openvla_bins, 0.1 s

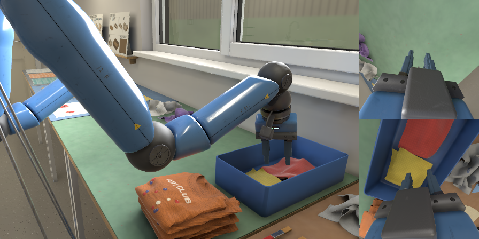R 255 101 745, 19 87 46, 93 -1 -36, 40. L -243 32 1047, 29 83 47, -80 48 -37, 30. Base. Camera 1209, 0 -95 -32

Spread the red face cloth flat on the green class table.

128 127 130 126 119 120 114 128 128 128 128 128 128 83 128 128 128
